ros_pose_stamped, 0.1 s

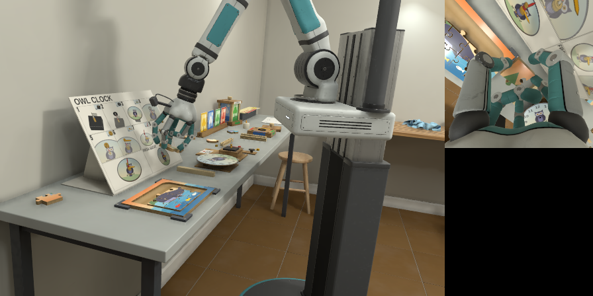R 516 60 123, 29 3 -96, -40 -90 -15, 50, tips 0 -32 146, 38 -13 147, 19 25 147, -20 30 148, 20 7 93. Base. Camera 403 1184 388, -5 -97 -23, -100 3 6
pose: {position: {x: 0.5156, y: 0.0595, z: 0.1233}, orientation: {x: -0.966, y: 0.215, z: -0.139, w: 0.047}}
gripper: {position: 0.0503}
thumb: {thumb_x: 0.0000, thumb_y: -0.0320, thumb_z: 0.1461}
index: {index_x: 0.0384, index_y: -0.0125, index_z: 0.1466}
middle: {middle_x: 0.0192, middle_y: 0.0253, middle_z: 0.1472}
ring: {ring_x: -0.0199, ring_y: 0.0296, ring_z: 0.1480}
little: {little_x: 0.0199, little_y: 0.0066, little_z: 0.0928}
base: {forward: 0.0000, left: 0.0000, turn_left: 0.000}

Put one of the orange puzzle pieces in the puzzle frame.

pose: {position: {x: 0.5292, y: 0.1138, z: 0.1225}, orientation: {x: -0.965, y: 0.218, z: -0.131, w: 0.064}}
gripper: {position: 0.0353}
thumb: {thumb_x: 0.0000, thumb_y: -0.0253, thumb_z: 0.1436}
index: {index_x: 0.0378, index_y: -0.0125, index_z: 0.1465}
middle: {middle_x: 0.0182, middle_y: 0.0207, middle_z: 0.1458}
ring: {ring_x: -0.0200, ring_y: 0.0274, ring_z: 0.1470}
little: {little_x: 0.0198, little_y: 0.0065, little_z: 0.0928}
base: {forward: -0.0002, left: 0.0001, turn_left: 0.000}
